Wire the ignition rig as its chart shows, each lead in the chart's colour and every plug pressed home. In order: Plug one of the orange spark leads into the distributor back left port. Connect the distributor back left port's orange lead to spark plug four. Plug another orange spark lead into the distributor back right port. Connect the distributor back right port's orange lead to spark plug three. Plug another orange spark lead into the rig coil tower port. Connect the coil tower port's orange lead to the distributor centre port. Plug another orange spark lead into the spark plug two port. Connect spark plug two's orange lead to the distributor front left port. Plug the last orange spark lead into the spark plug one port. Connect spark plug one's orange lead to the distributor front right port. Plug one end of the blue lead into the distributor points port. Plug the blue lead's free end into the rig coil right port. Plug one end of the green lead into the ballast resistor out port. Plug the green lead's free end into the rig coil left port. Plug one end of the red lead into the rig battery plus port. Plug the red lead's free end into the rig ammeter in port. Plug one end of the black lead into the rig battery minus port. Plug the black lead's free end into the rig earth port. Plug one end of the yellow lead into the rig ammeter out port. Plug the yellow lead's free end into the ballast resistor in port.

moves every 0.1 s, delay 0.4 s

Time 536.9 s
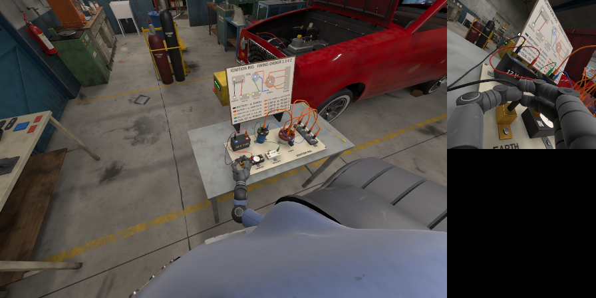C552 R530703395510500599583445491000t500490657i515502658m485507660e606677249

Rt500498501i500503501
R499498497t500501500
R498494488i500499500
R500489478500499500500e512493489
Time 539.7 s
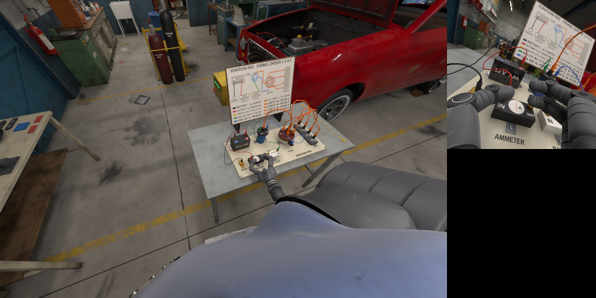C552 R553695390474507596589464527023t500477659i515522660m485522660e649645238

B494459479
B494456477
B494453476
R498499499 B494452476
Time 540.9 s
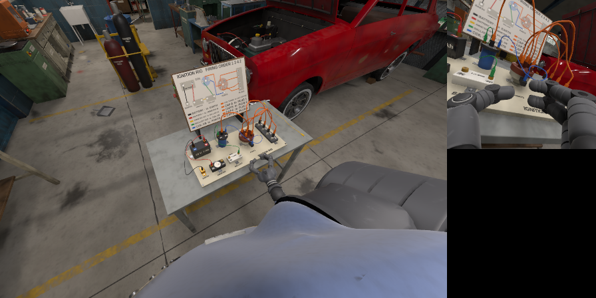C552 R552695390474507596589464527023t500477659i515522660m485522660e648645238

hold
hold
hold
hold
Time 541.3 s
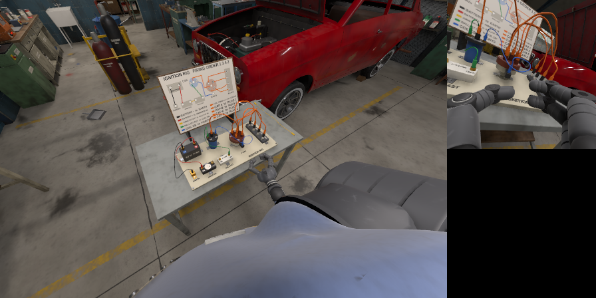C552 R552695389474507596589464527023t500477659i515522660m485522660e647645238

hold
hold
hold
R516499510498492504500e515483500
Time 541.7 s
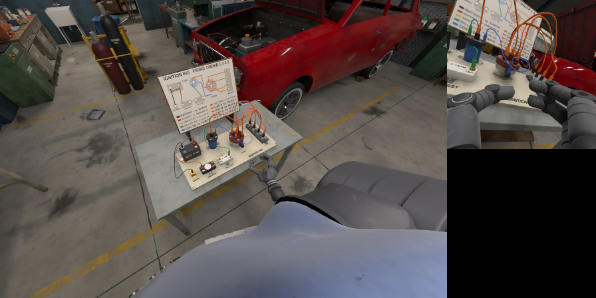C552 R553695390474507596589464527023t500477659i515522660m485522660e649646238

R533499520496484507500e531466507
R544500527495479509500e542455523
R543501530494477510500e542454542
R541502534494477509500e537457554
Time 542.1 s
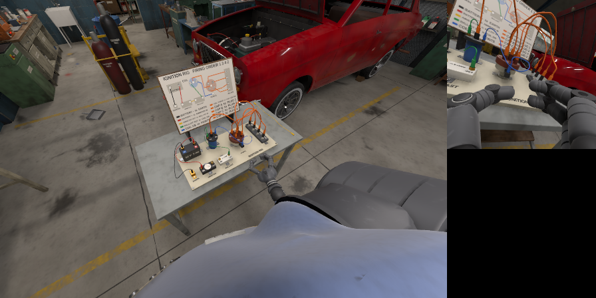C552 R553695390474507596589464527023t500477659i515522660m485522660e648645238

R538503536494477508500
R535505538493478507500
R534506539492478505500
R532506537492481503500
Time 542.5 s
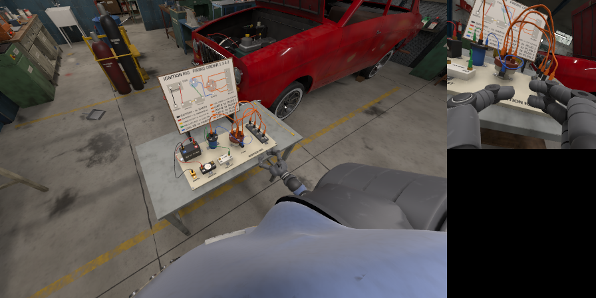C552 R567696399449508586583476551023t500477659i515522660m485522660e662631247

R529505534492484501500
R525505529492486499500
R522503527493489498500
R519504523494491497500
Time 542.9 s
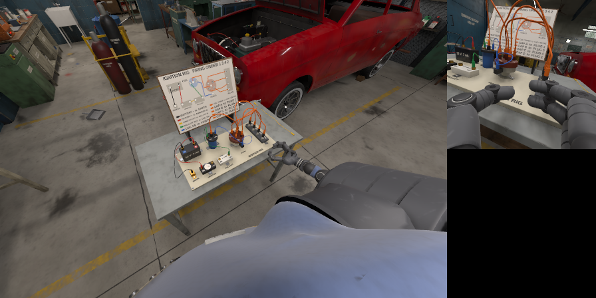C552 R581699413424508564564490577023t500477659i515522660m485522660e670619270

R518504521495492496500e491493543
R517503519495492495500e490492540
R514502516495494495500e491493535
R512501514496495495500
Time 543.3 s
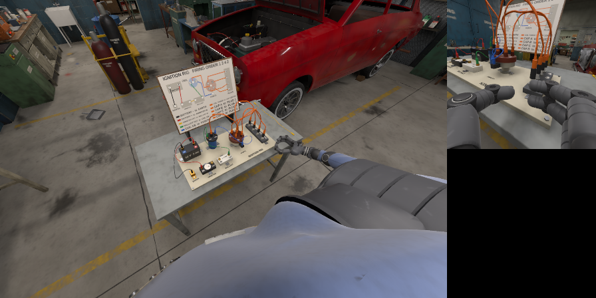C552 R592702426412513546547500588023t500477659i515522660m485522660e669614292

R512501513496496494500
R512501514496496494500
R512501513496496494500
R512500512497496494500
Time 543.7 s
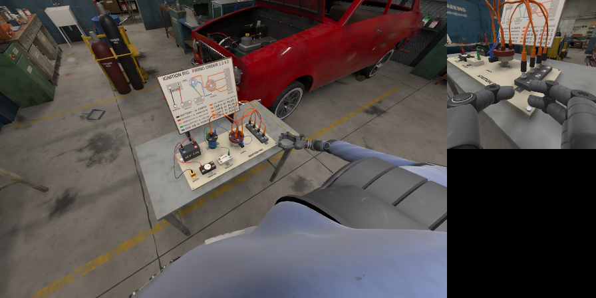C552 R600704434409521536537504593023t500477659i515522660m485522660e666610307

R511499511497497494500
R510500510497497494500
R511500511497498493500
R511500511497498493500
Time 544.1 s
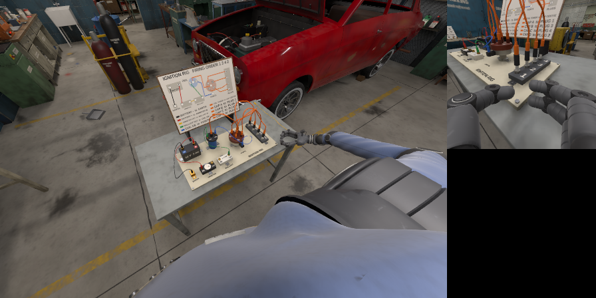C552 R605706440409529529532507594023t500477659i515522660m485522660e664606319

R511500511497498492500
R512499513496499491500e483493530
R513498513496499490500e481494530
R513498513496499489500e480493530
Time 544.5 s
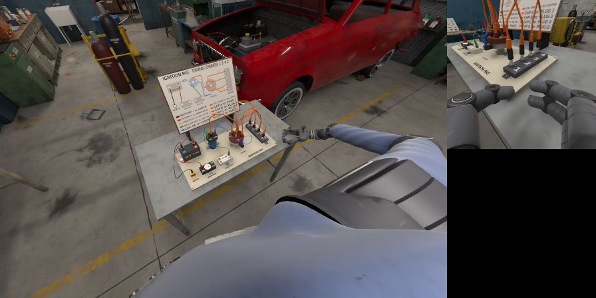C552 R611707445410537524529508595023t500477659i515522660m485522660e660601329

R516497516495501484500e484488528
R522496521493505478500
R523493521491508475500
R521491518491511474500
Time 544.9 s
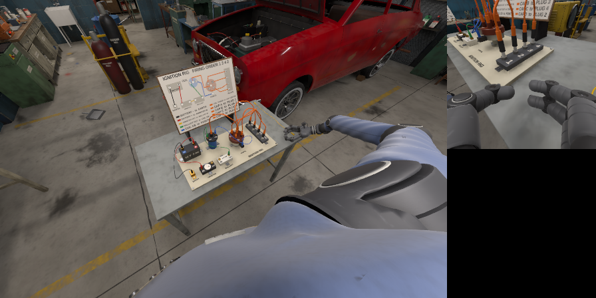C552 R616709451415548520528510595023t500477659i515522660m485522660e656597338

R517490515490515474500
R515489512489517474500
R512490511488518475500
R510491511487520476500
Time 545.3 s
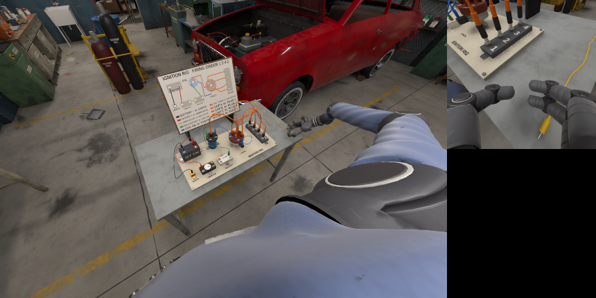C552 R626709459432570519537510592023t500477659i515522660m485522660e653589345

R507494509487519479500
R505497507487518483500
R504501505489516486500
R502505503490513488500
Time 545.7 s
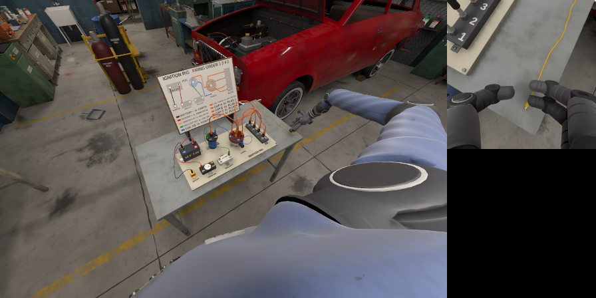C552 R634706466465592518560507580023t500477659i515522660m485522660e654582348

R500508501493509491500
R498511499495505495500
R499510497498503497500
hold
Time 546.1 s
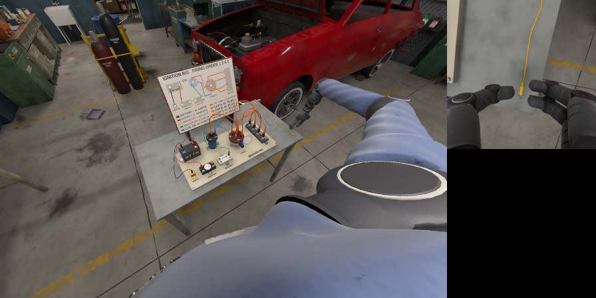C552 R639705469491599507579503561023t500477659i515522660m485522660e643584358

R500499498500500499500
hold
hold
hold
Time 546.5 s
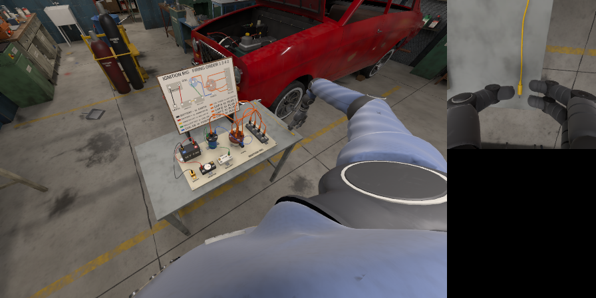C552 R640710469499600500584501554023t500477659i515522660m485522660e634588365

hold
hold
R499497496
R499496495
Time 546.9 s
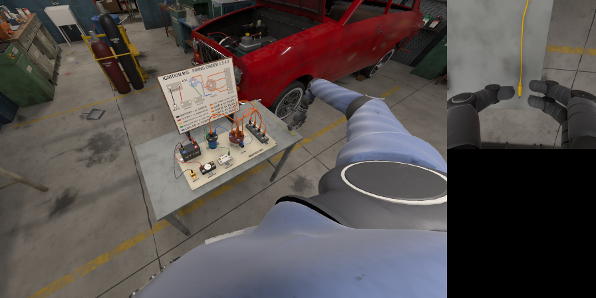C552 R640710469500600500584500554023t500477659i515522660m485522660e633588366

hold
hold
hold
R502512493500499500500
R504525488
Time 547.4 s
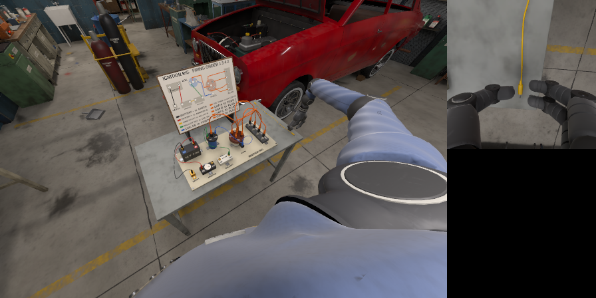C552 R640710469500600500584500554023t500477659i515522660m485522660e634588365

R503529488
R501523494
R499517497501499500500
R498511498
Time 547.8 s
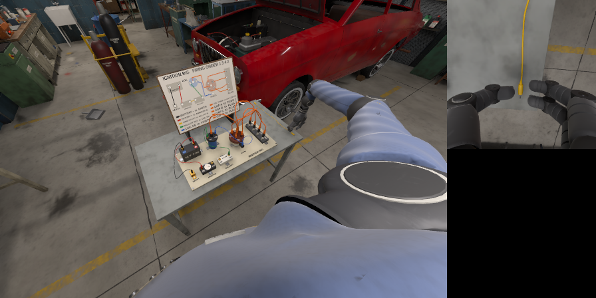C552 R640713467500600499584500554023t500477659i515522660m485522660e634589365

R500504497
hold
Rm500500501
hold
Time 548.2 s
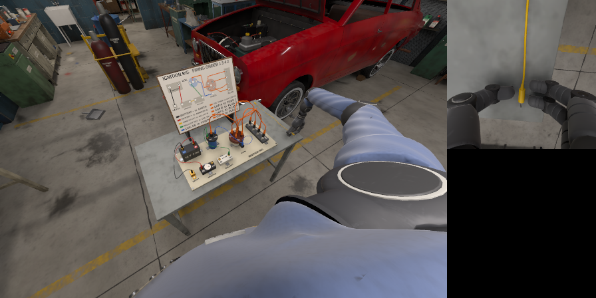C552 R641723466500600500583500555023t500477658i515522660m485522660e632594365

hold
R499502499t500504501i500496501m500496501
R499501500
Ri500496501m500496501
Rt500503500i500495500m500496500
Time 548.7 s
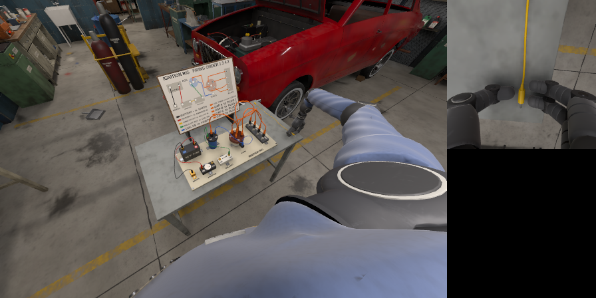C552 R641723466500600500583500555022t500477658i515521659m485522659e632595365

Rt500503500m500496500
Ri500496501m500496501
Rt500503501i500496501m500496501
Rt500503501i500496501m500496501
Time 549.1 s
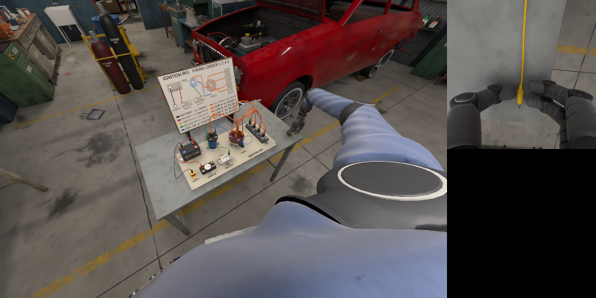C552 R641723467500600500583500555014t500481658i515517660m485517660e631595366

Rt500499501i500496501m500501501
Rt500499500i500500501m500500501
Rt500503499i500498499m500497499
Rt500507497i500496498m500495498
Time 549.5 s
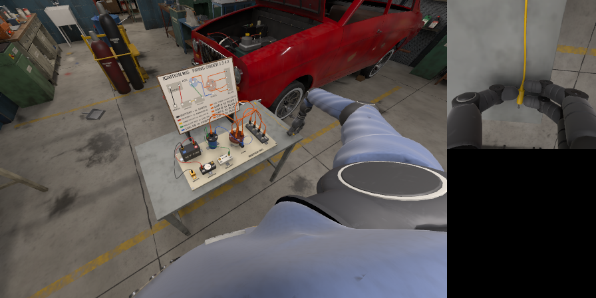C552 R641723467500600500583500555006t500484658i515512660m485513660e631595366

Rt500509496i500494497m500493497
hold
Ri500494497
hold
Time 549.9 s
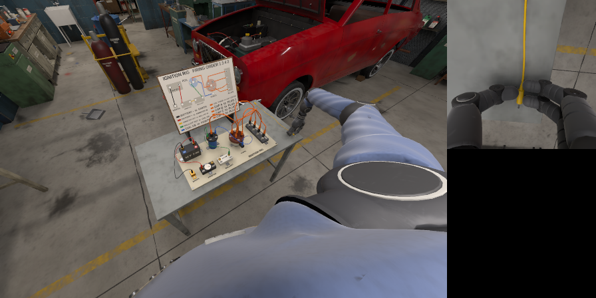C552 R641723467500600500584500555005t500484658i515511660m485512660e631595366

hold
R493490493500498500500t500511493i500490495m500490495
R488480487501496501500t500514491i500488493m500487493
R483476478503493502500t500515491i500487493e535482477
R477481470504490502500m500487493
R470485465505488503500
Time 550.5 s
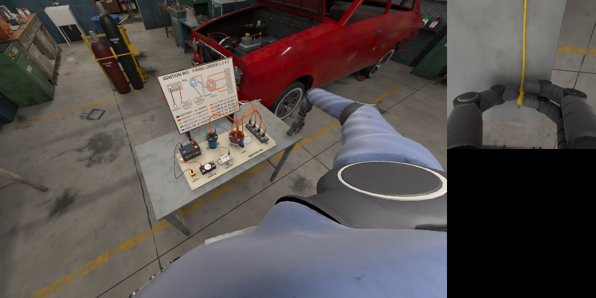C552 R641723467500600500583500555003t500486658i515511659m485512659e631595366

R462489460505485505500
R458493456505484506500
R455497454506484506500
R454499453506485507500t500512493i500489495m500488494
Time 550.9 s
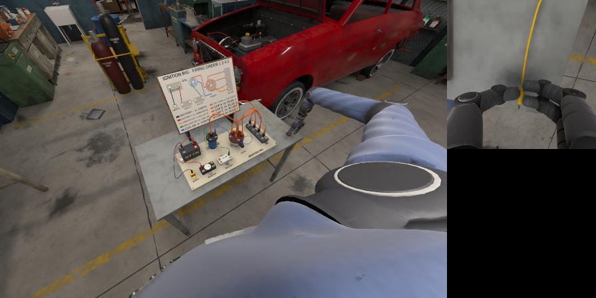C552 R633716457499600505576498564002t500487657i515510659m485512659e645587355

R453499453505485507500t500510495i500491496m500490496
R451500453505486508500t500508496i500493497m500492496
R450500454505487509500t500506497i500495497m500493497
R449501455504488509500t500504498i500496498m500495497
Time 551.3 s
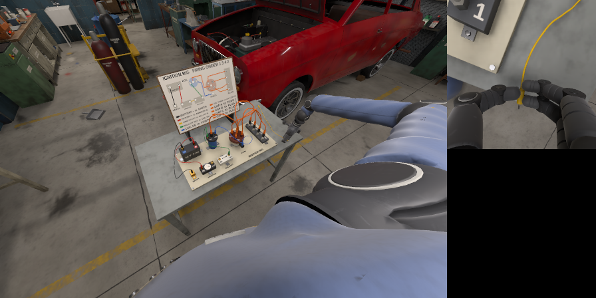C552 R615714440491599512561496579002t500487657i515510659m485512660e659578343

R447500455504490509500t500503499i500497499m500496498
R445500456504491509500
R445498458504493510500e503497496
R444497459504494510500e501501498
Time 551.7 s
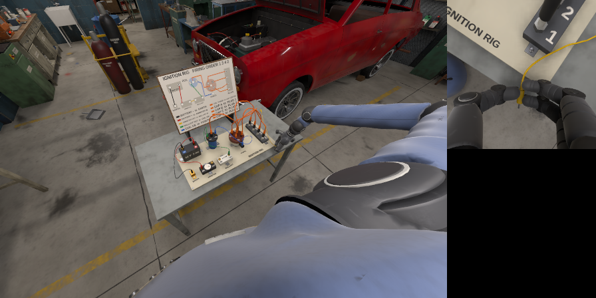C552 R595714422479596516545495589002t500486658i515510660m485512660e666571335

R443497460504496510500e501504498
R442497459504497510500t500505498i500496498m500495498e498510500
R443496461504499510500
R442495462504500511500t500506497
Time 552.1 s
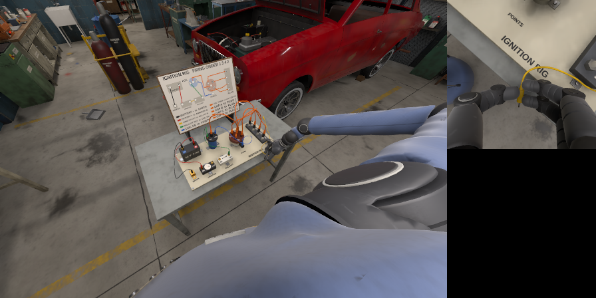C552 R572714405466592518535494593003t500486659i515510660m485512660e668569333

R441495462503501511500i500495497m500494497
R442495463503502511500
R441494464504503511500t500507496i500494497m500493497
R442494464504504511500
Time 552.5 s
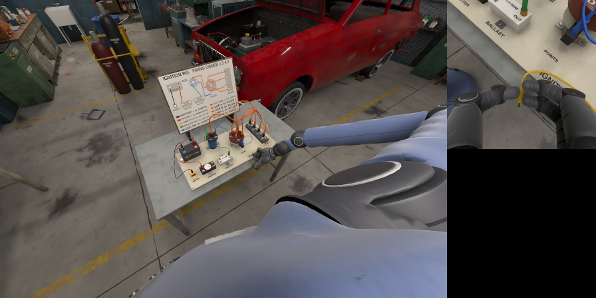C552 R548713390454586522533493594002t500486659i515510660m485512661e667572333

R442493463504505512500t500508495i500493496m500492496e488538498
R443493464505505513500e486543496
R444493464506506513500t500509494i500493496e484550491
R445493463506508514500e481559484
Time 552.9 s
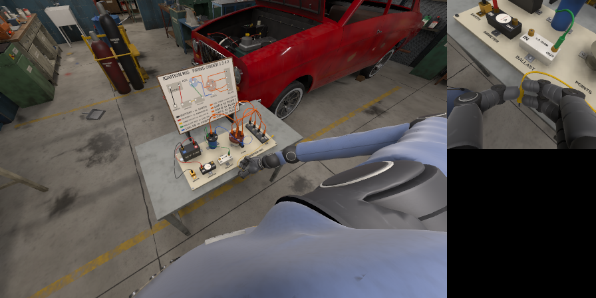C552 R524711375443577528537494593002t500486659i515509660m485511661e665583333

R447492462507509515500t500510494i500492496m500491495
R450492464508510516500
R454490469509512517500t500511493i500491495m500490494e469573463
R460486479511515518500e463569468
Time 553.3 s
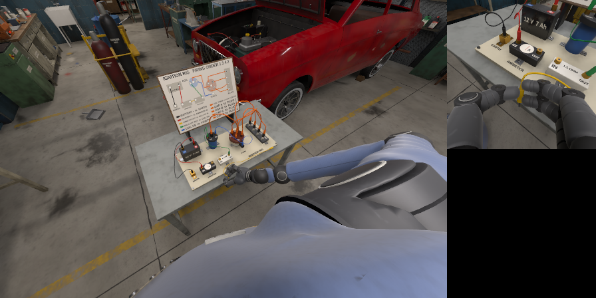C552 R500708361433564537545496589002t500486659i515509660m485511661e659602332

R471482500513517519500t500512492m500489494e464561465
R483479521514517518500e470550465
R496478540514515514500t500513492i500490494m500488494e478532478
R503478552513513511500e482518495
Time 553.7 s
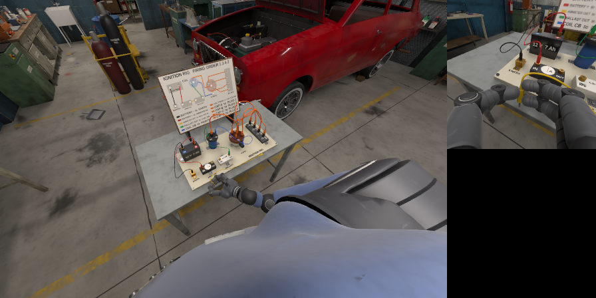C552 R480703349427544553558499581002t500486659i515509660m485511661e648630321

R506480559511511508500t500514491i500489494m500488493e486509505
R507483558509510506500e488505509
R507488548507508504500t500515490i500488493m500487492e490503509
R506493537506506503500e492502508
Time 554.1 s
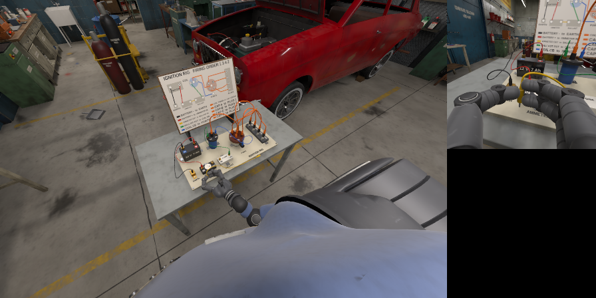C552 R475694361434517573574501567002t500486659i515509660m485511661e636650310

R505500526504504502500
R503503516t500517489i500487492m500486492
R502503507501501500500
Rm500485491
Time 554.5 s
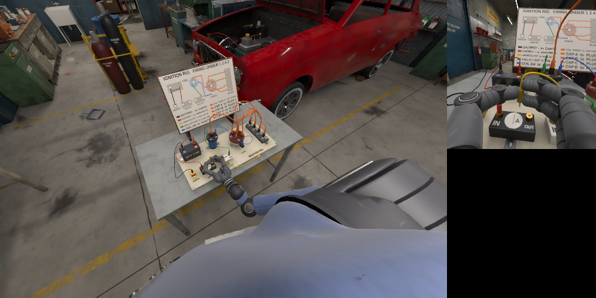C552 R479689383442503582582501558002t500486659i515508660m485511661e631652313

hold
hold
hold
hold
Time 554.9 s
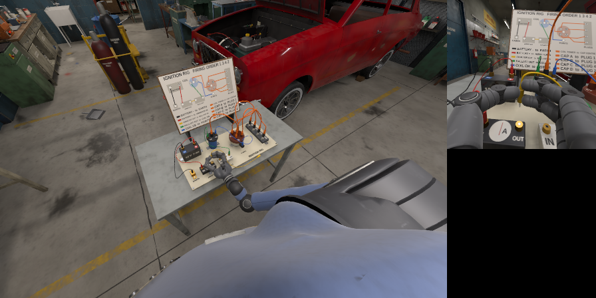C552 R480690389444500583583500556001t500486659i515509660m485511661e629653314

hold
R499499499
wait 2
R496487496500501500500
R492474492500502500500
R486457487500504500500e493507498
R483446484500505500500e487511497
R482438485500505500500e482514497
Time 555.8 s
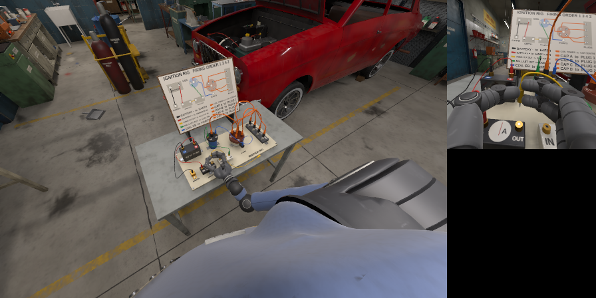C552 R480689389445500583583500555001t500486659i515509660m485511661e628653314

R485436489501505500500e479515498
R492438500501505500500e482510504
R499444512501505501500e488503510
R503455516501504501500e493498512
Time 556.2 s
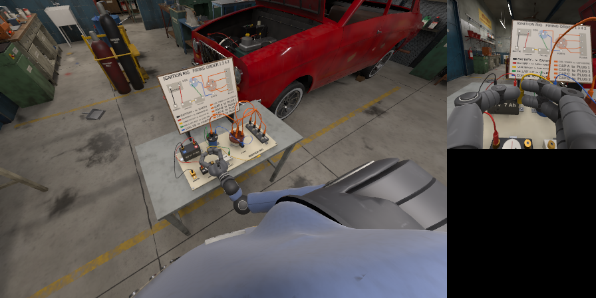C552 R474671385449501586586500551001t500486659i515508660m485511661e625656313

R504466513e496496510
R503476508500502500500e499497508
R502482505
R500490502501501500500
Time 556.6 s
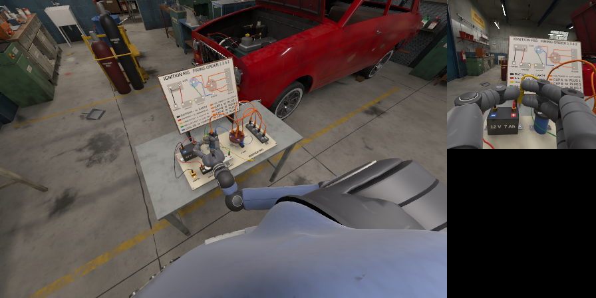C552 R473647387455500589589500545001t500486659i515508660m485511661e618661315

hold
hold
hold
hold
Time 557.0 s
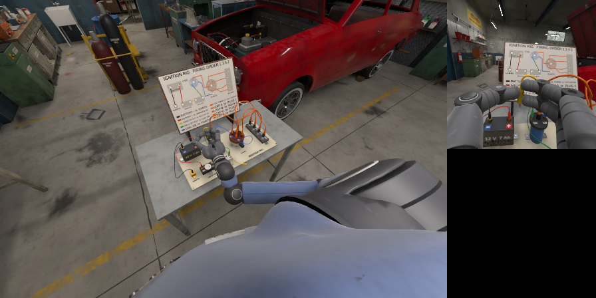C552 R474638390457501590590500543001t500486659i515508660m485511661e616660318

hold
hold
hold
hold
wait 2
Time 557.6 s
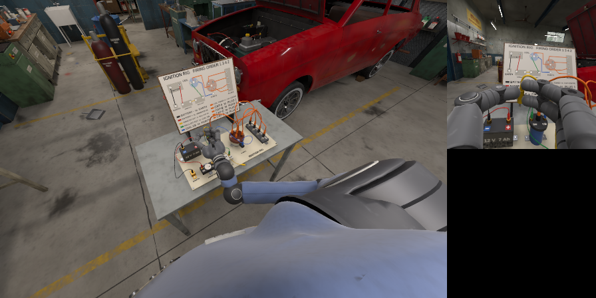C552 R474638391458500591591500542001t500486659i515508660m485511661e615661318

hold
hold
hold
R501496504500501500500
R503493510500502500500
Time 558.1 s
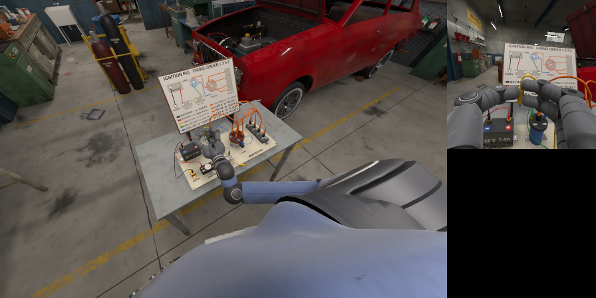C552 R474638391458500591591500542001t500486659i515508660m485511661e615661318

R505490517500504500500
R506489521500505500500
R505489519500504500500
R504490516500503500500
R503493512500503500500e499496510
R502494508
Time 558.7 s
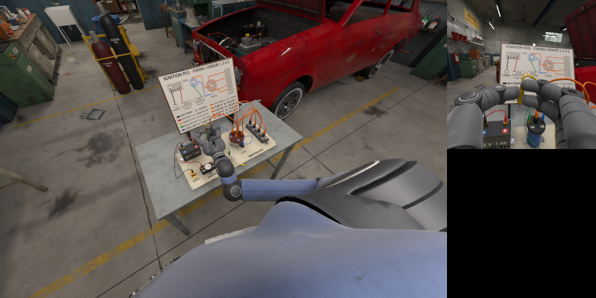C552 R475636395460500592592500540001t500486659i515508660m485511661e614660319

R501496504
hold
hold
hold
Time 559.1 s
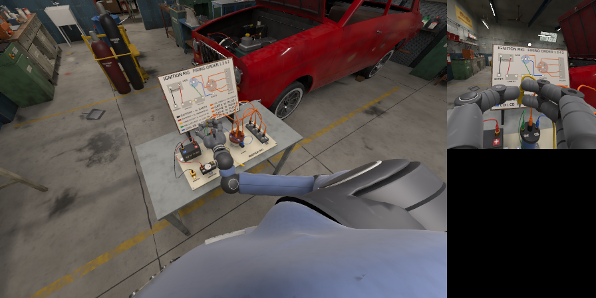C552 R478633403465500594594500535001t500486659i515508660m485511661e612660323

hold
hold
hold
hold
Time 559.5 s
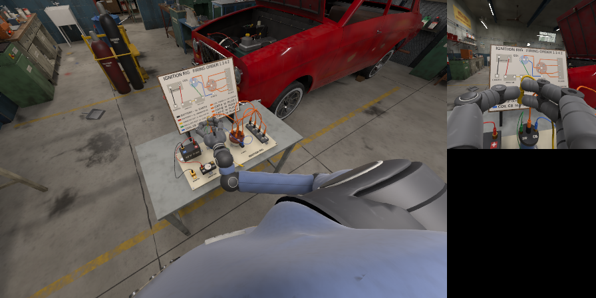C552 R478632404465500594594500535001t500486659i515508660m485511661e612659324

hold
hold
hold
R506494496500499500500
